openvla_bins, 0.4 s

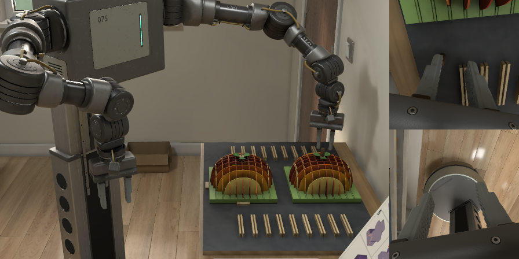R -202 182 1391, 2 92 39, -91 18 -38, 54. L 458 57 1908, 1 92 39, -94 -12 31, 30. Base. Camera 888, -2 -92 -39

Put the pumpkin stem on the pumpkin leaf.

128 128 128 128 128 128 125 141 139 144 128 128 128 70 128 128 128
